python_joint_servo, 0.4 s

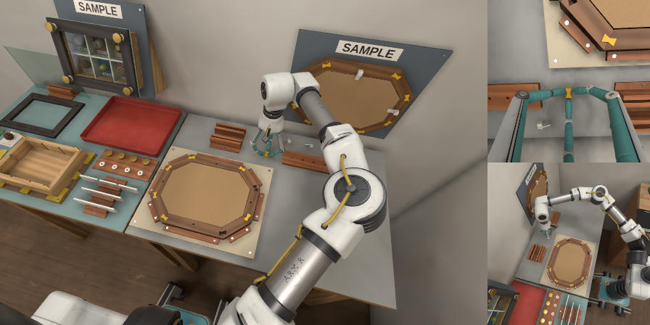R joints 130 33 -122 68 -64 84 149, 707 -197 868, 0 0 -100, 53 85 0, 22, tips 0 -17 199, 16 9 200, -15 9 200. Torso joints 172. Base. Camera 186 -238 1583, 53 13 -84, 25 -97 1
arm.servo_j([2.266, 0.573, -2.122, 1.181, -1.121, 1.460, 2.605])
arm.gripper.move(0.022)
arm.move_thumb(0.000, -0.017, 0.199)
arm.move_index(0.016, 0.009, 0.200)
arm.move_middle(-0.015, 0.009, 0.200)
torso.move(0.172)
base.move(0.000, 0.000, 0.000)

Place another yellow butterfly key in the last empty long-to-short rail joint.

arm.servo_j([2.263, 0.574, -2.122, 1.180, -1.121, 1.459, 2.601])
arm.gripper.move(0.016)
arm.move_thumb(0.000, -0.014, 0.199)
arm.move_index(0.012, 0.007, 0.200)
arm.move_middle(-0.011, 0.006, 0.200)
